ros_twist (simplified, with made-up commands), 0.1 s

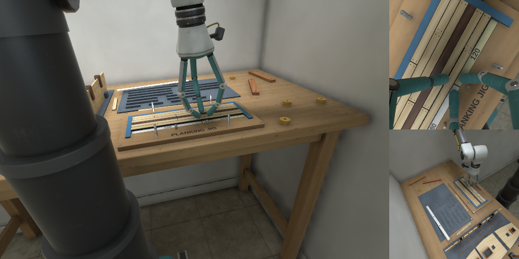R 217 -246 858, 7 -10 -99, -100 2 -7, 19, tips 0 -15 200, 14 8 200, -14 8 200. Base. Camera -242 -130 1070, 86 -17 -49, -23 -97 -6

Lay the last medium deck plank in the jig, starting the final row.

twist: {linear: {x: 0.135, y: 0.107, z: 0.109}, angular: {x: 0.10, y: 0.10, z: -0.63}}
gripper: {position: 0.008}
thumb: {thumb_x: 0.000, thumb_y: 0.020, thumb_z: -0.001}
index: {index_x: -0.021, index_y: -0.009, index_z: 0.000}
middle: {middle_x: 0.015, middle_y: -0.009, middle_z: 0.000}
cmd_vel: {linear: {x: 0.000, y: 0.000}, angular: {z: 0.00}}
